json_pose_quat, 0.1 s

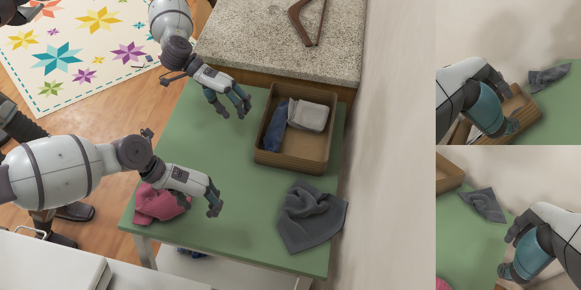R 811 -285 138, 16 0 -99, 99 1 16, 45, tips 21 26 153, 30 91 154, 6 91 154. L 829 60 146, 48 -14 -86, -83 23 -50, 42, tips 21 -27 153, 30 -89 155, 6 -89 154. Camera 1004 -855 1079, -16 63 -76, 97 23 -1
{"right": {"position": [0.811, -0.285, 0.138], "rotation": [0.055, 0.700, 0.710, 0.057], "gripper": 0.045, "thumb": [0.021, 0.026, 0.153], "index": [0.030, 0.091, 0.154], "middle": [0.006, 0.091, 0.154]}, "left": {"position": [0.829, 0.060, 0.146], "rotation": [0.155, -0.585, 0.769, -0.208], "gripper": 0.042, "thumb": [0.021, -0.027, 0.153], "index": [0.030, -0.089, 0.155], "middle": [0.006, -0.089, 0.154]}}

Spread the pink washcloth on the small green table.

{"right": {"position": [0.805, -0.290, 0.139], "rotation": [0.058, 0.701, 0.708, 0.059], "thumb": [0.021, 0.025, 0.153]}, "left": {"position": [0.821, 0.047, 0.145], "rotation": [0.152, -0.578, 0.774, -0.209], "gripper": 0.043, "thumb": [0.022, -0.026, 0.153], "index": [0.030, -0.090, 0.155]}}
